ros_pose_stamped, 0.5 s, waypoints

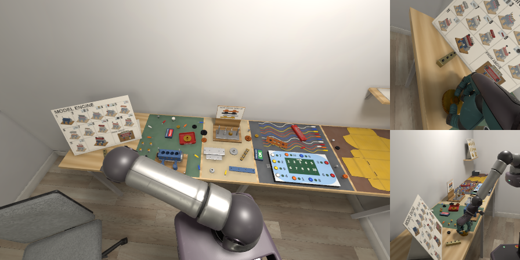R 566 444 3, 2 1 -100, 90 44 2, 9, tips 17 28 106, 18 60 108, 6 44 74, -10 40 66, -21 39 60. Base. Camera 16 137 879, 61 -16 -78, -25 -97 0
pose: {position: {x: 0.5658, y: 0.4443, z: 0.0034}, orientation: {x: 0.531, y: 0.847, z: 0.009, w: 0.006}}
gripper: {position: 0.0088}
thumb: {thumb_x: 0.0171, thumb_y: 0.0283, thumb_z: 0.1060}
index: {index_x: 0.0184, index_y: 0.0604, index_z: 0.1076}
middle: {middle_x: 0.0064, middle_y: 0.0438, middle_z: 0.0741}
ring: {ring_x: -0.0097, ring_y: 0.0404, ring_z: 0.0657}
little: {little_x: -0.0211, little_y: 0.0390, little_z: 0.0595}
base: {forward: 0.0000, left: 0.0000, turn_left: 0.000}

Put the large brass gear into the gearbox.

pose: {position: {x: 0.5645, y: 0.4433, z: 0.0027}, orientation: {x: 0.528, y: 0.849, z: 0.010, w: 0.005}}
gripper: {position: 0.0000}
thumb: {thumb_x: 0.0185, thumb_y: 0.0409, thumb_z: 0.1016}
index: {index_x: 0.0203, index_y: 0.0503, index_z: 0.1021}
middle: {middle_x: 0.0065, middle_y: 0.0439, middle_z: 0.0683}
ring: {ring_x: -0.0096, ring_y: 0.0404, ring_z: 0.0601}
little: {little_x: -0.0201, little_y: 0.0400, little_z: 0.0545}
base: {forward: 0.0000, left: -0.0001, turn_left: 0.000}
